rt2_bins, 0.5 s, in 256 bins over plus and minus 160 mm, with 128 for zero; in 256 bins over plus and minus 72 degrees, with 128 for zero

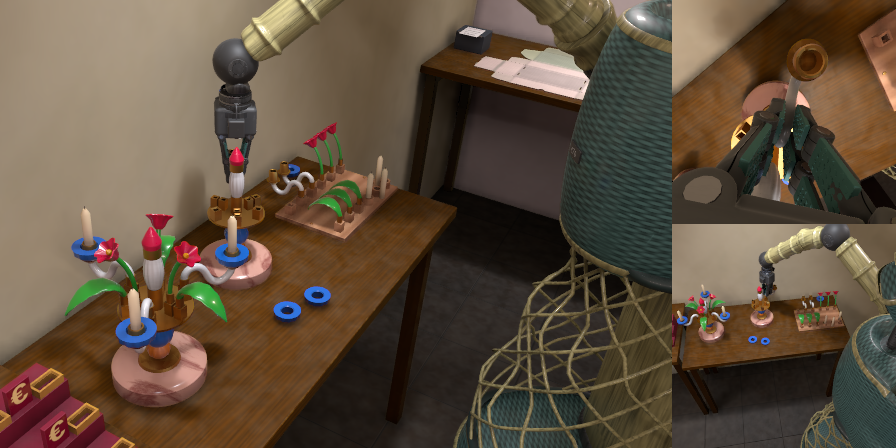R 879 -31 192, 0 2 -100, -98 -18 0, 11. Base. Camera 726 1263 885, -4 -85 -53, -100 0 8

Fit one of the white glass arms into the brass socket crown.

0 128 128 125 128 128 128 205 128 128 128
